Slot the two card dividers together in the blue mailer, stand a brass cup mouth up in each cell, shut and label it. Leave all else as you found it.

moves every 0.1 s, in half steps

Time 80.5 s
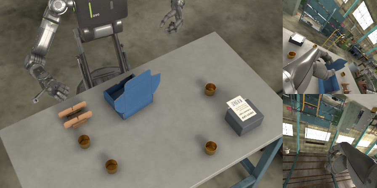C554 R404819481500414449581530450022t515528624i524565626m506565625r490540566l479539559e352887579 L520824578424523439436496577020t515471624i524435626m506436625r490460566l479461559e568855688

R475524486542494452500 L456496470493512508500
R477528487542494452500 L456496470493510506500
R480530490542494452500 L456494470493510506500
R483536494545496451500 L456494470495508507500
R487538495545496451500 L455494472495508507500
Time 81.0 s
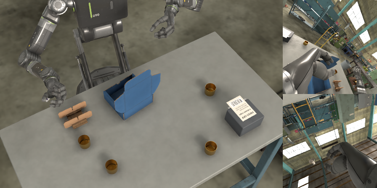C554 R398828477473443422592510461022t515528624i524565626m506565625r490540566l479539559e346883580 L510823571418515444443497582020t515471624i524435626m506436625r490460566l479461559e567864671

R491540496542496452500 L455496472496506505500
R494544500542498452500 L458496471496506505500
R496546500544500453500 L458496471498506506500
R499546502546500453500 L455496472498506506500
R501548503544500453500 L455496472496506505500
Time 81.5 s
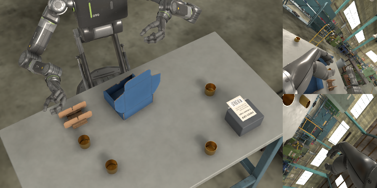C554 R396842475461493408591485462022t515528624i524565626m506565625r490540566l479539559e347883579 L498822563414509449449496586020t515471624i524435626m506436625r490460566l479461559e562870654

R504550506544500453500e523512496 L456498470496504505500
R506550507545502455500 L458498471496504505500
R507550509548502454500 L457498473498506506500
R509550510548502454500 L457498473498506506500
R511550511547504456500 L457498473496506505500
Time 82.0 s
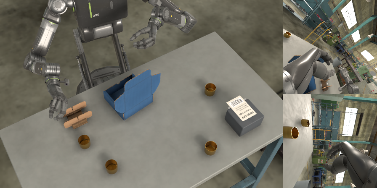C554 R398860477470552420579466449022t515528624i524565626m506565625r490540566l479539559e353886578 L485821554411503454454497589020t515471624i524435626m506436625r490460566l479461559e555874641

R513550511548504459500 L457498473496506505500e473506459
R515548512548506459500 L456496470496508505500
R516544515550506459500 L457494473496508505500
R515542517550506459500 L457494473496508505500
R514542518552506460500 L457494473498508506500
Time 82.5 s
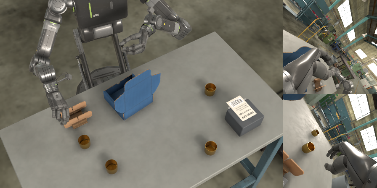C554 R402873481491586450564466431022t515528624i524565626m506565625r490540566l479539559e360886575 L474821546409498460460498591020t515471624i524435626m506436625r490460566l479461559e547876630

R514538520553506463500 L458492471498510506500
R515536523554506465500 L458490471496510505500
R513530527553506467500 L461486472495510507500
R513528533555504468500 L461482474495512507500
R510518534549504472500 L466482478496512505500
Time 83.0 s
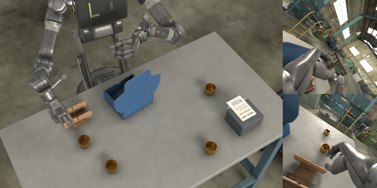C554 R407884490523597501552489415022t515528624i524565626m506565625r490540566l479539559e366884571 L462817538405492470470499595020t515471624i524435626m506436625r490460566l479461559e538876621

R507512531540502479500 L472484483496510505500
R506506524527502487500 L485488490
hold
hold
hold
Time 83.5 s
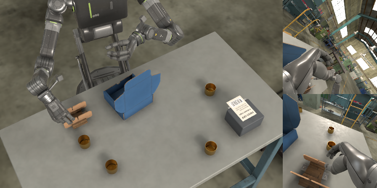C554 R409886494531594516550499413022t515528624i524565626m506565625r490540566l479539559e367883570 L459816535404490473473500596020t515471624i524435626m506436625r490460566l479461559e535874617

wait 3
R501496503 L502496505
hold
hold
R500496504
hold
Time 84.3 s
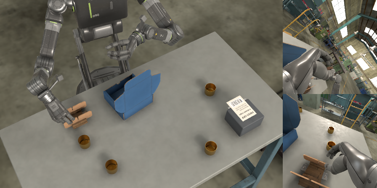C554 R408886494531594516550499413022t515528624i524565626m506565625r490540566l479539559e367883570 L459816536404490473473500596020t515471624i524435626m506436625r490460566l479461559e536874617

R501502503
R501522503
R500538504498498499500t500502500i500497500m500498500
R500538504t500505499i500497499r500500499
R500530504t500501500i500499500m500500501r500499500
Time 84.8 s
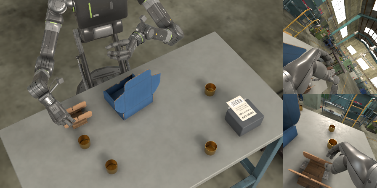C554 R408892495531594516551498414018t515530624i524563625m506564625r490540566l479539559e367886573 L459816536404490473473500596020t515471624i524435626m506436625r490460566l479461559e536874617

R501528503t500502500i500499500m500499500r500500501
R501522503t501507498i499496499m500497498r500500498l500500499
R501512503t500499500i499500500m500499500r500501500l500499500
Rt500498501i500501501
Ri501502501r500500501l500500501
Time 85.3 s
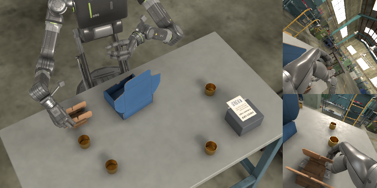C554 R408897495531594516551498414015t515532624i523562625m506563625r490540566l479539559e367889574 L459816536404490473473500596020t515471624i524435626m506436625r490460566l479461559e536874617

Rt500501501i501497500m500497500
Rt500505500i500494500m500495500
Rt500506500i500494500m500495500
Rt500506500i500494500m500495500
Rt500505500i500493500m500495500
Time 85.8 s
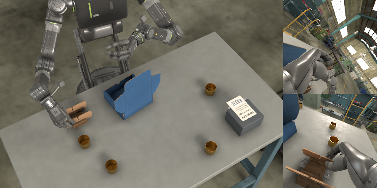C554 R408897495531594516551498414006t515536625i524557626m506558625r490540566l479539560e367889574 L459816536404490473473500596020t515471624i524435626m506436625r490460566l479461559e536874617

Rt500505500m500495500
Rt500502500i499496499
Rt500509497i498495498m500497498r500500499l500500499
Rt501516494i498492497m500495497r500500497l501500497
Rt502520492i498491496m500493496
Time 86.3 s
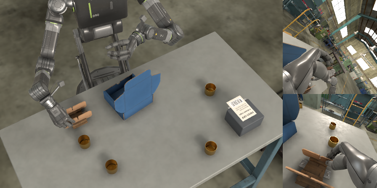C554 R408897495531594516551498414000t515539625i524553626m506554625r490540566l478539559e367888574 L459816536404490473473500596020t515471624i524435626m506436625r490460566l479461559e536874617

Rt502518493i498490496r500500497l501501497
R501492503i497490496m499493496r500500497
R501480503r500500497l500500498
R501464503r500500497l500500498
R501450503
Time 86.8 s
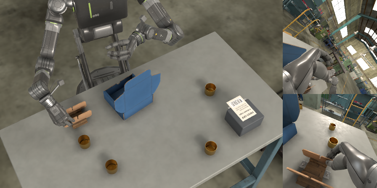C554 R408894495531594516551498414000t515540625i524553626m506553625r490540560l479540555e367887573 L459816536404490473473500596020t515471624i524435626m506436625r490460566l479461559e536874617

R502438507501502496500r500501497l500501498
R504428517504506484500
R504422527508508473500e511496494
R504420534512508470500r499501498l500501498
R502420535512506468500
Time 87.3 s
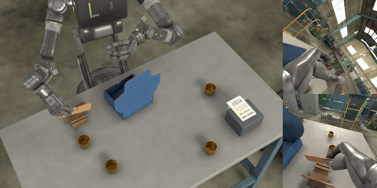C554 R409876499546587518545495411000t515540625i524553626m506554625r490541557l478541552e368884571 L459816536404490473473500596020t515471624i524435626m506436625r490460566l479461559e536874617

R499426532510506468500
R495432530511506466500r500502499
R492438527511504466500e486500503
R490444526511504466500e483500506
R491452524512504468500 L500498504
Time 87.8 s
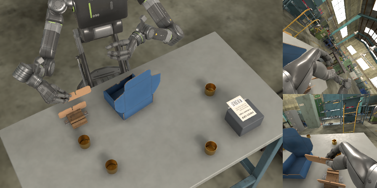C554 R408858506571567523539491408000t515540625i524553626m506554625r490543555l478542551e367884571 L459816536404490473473500596020t515471624i524435626m506436625r490460566l479461559e536874617

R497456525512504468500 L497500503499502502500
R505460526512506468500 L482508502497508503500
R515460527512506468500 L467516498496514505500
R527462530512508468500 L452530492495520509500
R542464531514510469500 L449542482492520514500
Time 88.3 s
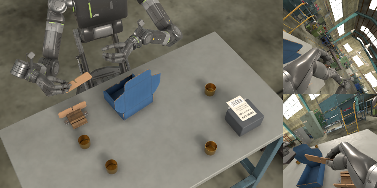C554 R411847513588541525531491405000t515540625i524553626m506554625r490543555l478542551e372889574 L452819535403486483482502598020t515471624i524435626m506436625r490460566l479461559e533876616

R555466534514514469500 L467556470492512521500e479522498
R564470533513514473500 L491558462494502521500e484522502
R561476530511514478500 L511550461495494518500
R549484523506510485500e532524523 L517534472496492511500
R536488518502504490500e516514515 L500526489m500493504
